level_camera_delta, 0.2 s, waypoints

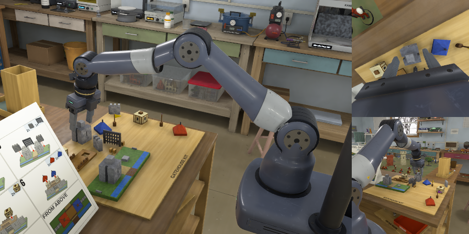R -286 545 997, -17 98 11, 51 0 86, 65. Base. Camera 622, 3 45 89, 100 -7 0

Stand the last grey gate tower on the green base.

R500520500500501500494 B500500500
